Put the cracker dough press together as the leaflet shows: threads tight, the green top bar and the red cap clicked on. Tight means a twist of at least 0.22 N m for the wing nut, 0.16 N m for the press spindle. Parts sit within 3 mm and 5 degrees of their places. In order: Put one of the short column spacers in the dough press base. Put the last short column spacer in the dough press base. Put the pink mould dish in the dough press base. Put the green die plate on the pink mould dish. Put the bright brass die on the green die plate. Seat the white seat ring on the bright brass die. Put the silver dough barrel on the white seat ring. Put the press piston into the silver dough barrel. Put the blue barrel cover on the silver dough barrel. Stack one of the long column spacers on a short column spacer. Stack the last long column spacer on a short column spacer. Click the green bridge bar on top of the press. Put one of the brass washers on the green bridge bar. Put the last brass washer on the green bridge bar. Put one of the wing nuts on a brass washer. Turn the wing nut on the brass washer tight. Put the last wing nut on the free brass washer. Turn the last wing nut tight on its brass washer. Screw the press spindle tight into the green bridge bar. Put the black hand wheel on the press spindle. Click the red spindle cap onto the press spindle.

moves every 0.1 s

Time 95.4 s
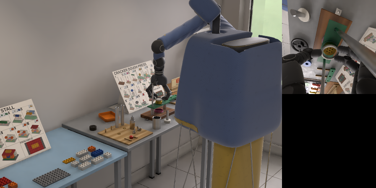C518 R528736940501599516409494542038t500469659i515532661m485526659e611606975

R500502498
R500503499
R500504499
R500504498
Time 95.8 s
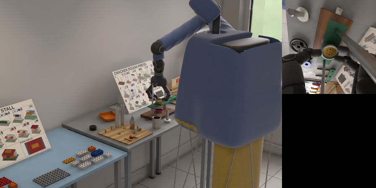C518 R528737940501599517409494542038t500469659i515532661m485526659e609607975

R500504498
R499504498
R500498499t500504498
Ri500494498
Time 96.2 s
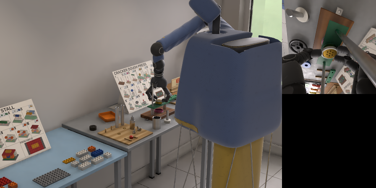C518 R528739940501599517409494542038t500468659i515532661m485526659e609608975

hold
hold
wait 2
Rt500503499
R500501499
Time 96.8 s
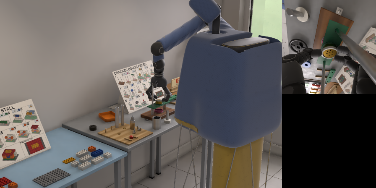C518 R528738940501599517409494542038t500469659i515532661m485526659e609607975

R500503498501501499500
R500504498
R500505499500500500500t500504499
R500499499500500500500t500504498m500499500
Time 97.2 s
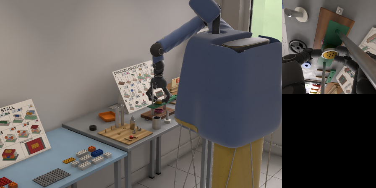C518 R528740940502598517410494542036t500469659i515529660m485526658e608608975

Rt500505498
hold
Rt500505498i500495499m500499500
Rm500499500
hold
Rm500499500
R499494500t500506498i500494499m500499500
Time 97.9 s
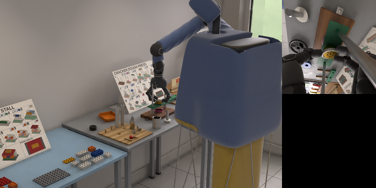C518 R528740940502598517410495542034t500470658i515529660m485525658e608608975

R500487500500499501500m500498500
R502486503495499503500e528492503
R506490509488500506500t500503499i500496499m500498500e554500507
R508493513487500508500t500501502i500497501m500497502e561509507
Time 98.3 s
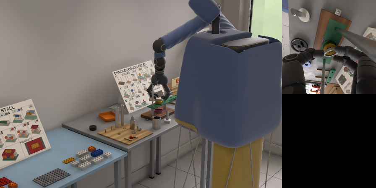C518 R528735941499599512409494542025t500476656i515524659m485523658e619606976

R505496508492500505500t500501502i500497501
Rt500502502i500497501m500497501
Rt500504501i500496501m500495501
Ri500495500m500495500
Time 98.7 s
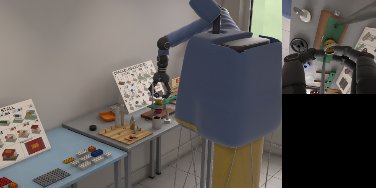C518 R529734944494600502410493542018t500478659i515520660m485519660e628607977

Rt500504500i500495500m500495500
Rt500504500i500495500m500495500
Rt500504500i500495500m500495500
Rt500504500i500495500m500495500
